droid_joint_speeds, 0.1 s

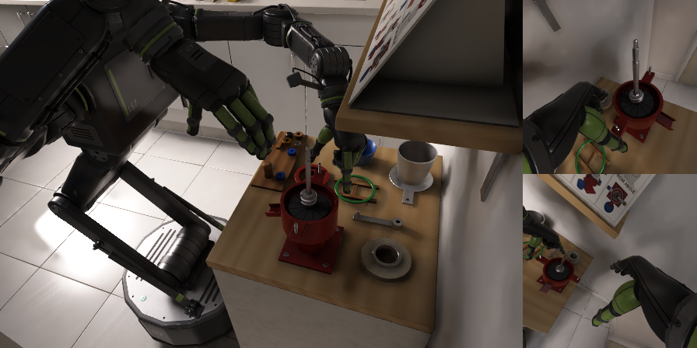R joints 116 54 -75 105 -95 97 -130, 467 -241 393, 0 0 -100, 100 0 0, 96, tips 15 -12 123, 21 106 124, 4 106 125, -13 107 122, -28 104 102. L joints 85 21 -83 75 91 -53 23, 566 -44 166, -22 -29 -93, -80 60 1, 72, tips 15 12 123, 15 -105 124, 6 -44 74, -10 -40 66, -21 -39 59. Torso joints 342. Base. Camera 687 -588 686, -34 66 -68, 92 37 -10

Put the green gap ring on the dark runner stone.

[0.00, 0.01, 0.00, 0.00, 0.00, 0.00, 0.00, 0.00, 0.000, 0.000, 0.000, 0.000, 0.000, 0.000, 0.000, 0.000, 0.000, 0.000, 0.000, 0.000, 0.000, 0.000, 0.000, -0.38, 0.16, 0.20, -0.40, 0.34, -0.05, -1.16, 0.25, 0.000, 0.000, 0.000, 0.000, 0.000, 0.000, 0.000, 0.000, 0.000, 0.000, 0.000, 0.000, 0.000, 0.000, 0.000, 0.000, 0.000, 0.000, 0.00]
